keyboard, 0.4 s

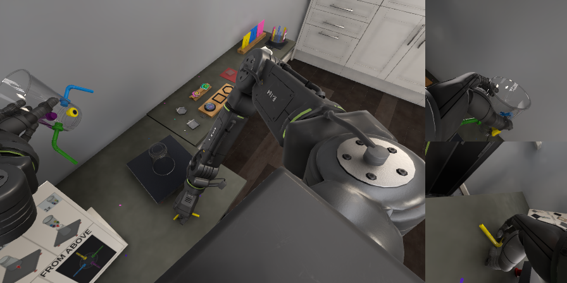R -90 703 210, -25 96 9, -35 0 -94, 12, tips 14 21 90, 14 56 91, 5 36 59, -8 34 51, -18 33 46. L -309 255 258, 15 12 98, 96 -25 -11, 57, tips 12 -1 105, 18 -70 106, 3 -70 106, -11 -67 102, -23 -69 92. Base. Head -41 54. Camera 701, 0 81 58, 100 0 0

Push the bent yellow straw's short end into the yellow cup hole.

R> r14 x12 thumb 1 16 -7 index 3 -16 -7 middle 0 0 -2 ring 0 0 -1 L> x15
